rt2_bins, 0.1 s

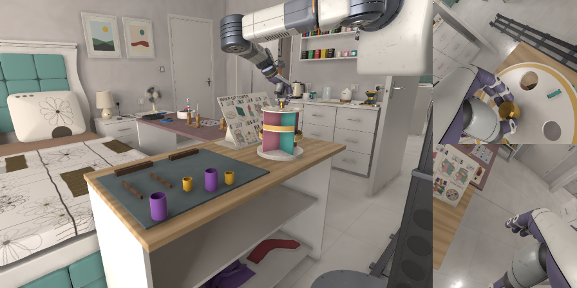R 370 -389 543, 0 0 -100, 100 0 0, 96, tips 15 -12 123, 21 106 124, 4 106 125, -13 107 122, -28 104 102. L 506 21 252, 0 0 -100, 10 100 0, 22, tips 15 -29 124, 24 -65 125, 6 -66 125, -10 -40 62, -21 -39 56. Base. Camera -324 876 403, 82 -49 -29, -51 -86 -3

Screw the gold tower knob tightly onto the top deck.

0 128 128 128 128 128 128 0 128 128 128 128 128 128 128 128 128 128 128 128 128 128 128 128 128 128 128 128 93 237 128 128 128 128 128 128 128 128 128 128 128 127 128 128 128 128 128 128
